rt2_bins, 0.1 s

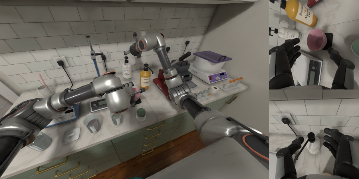R 797 -233 261, 86 14 -48, 17 -99 0, 57, tips 0 -39 145, 23 36 146, 0 36 147, -23 35 146. L 506 -143 121, 68 -42 -61, -69 -6 -72, 80, tips 0 49 145, 23 -48 147, 0 -48 147, -23 -48 147. Camera 129 -29 504, 71 -25 -66, -34 -94 0

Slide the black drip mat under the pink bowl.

0 136 124 129 128 127 124 141 128 128 128 128 128 128 128 128 128 128 128 128 131 122 120 129 127 129 93 128 128 128 128 128 128 128 128 128 128 128 128
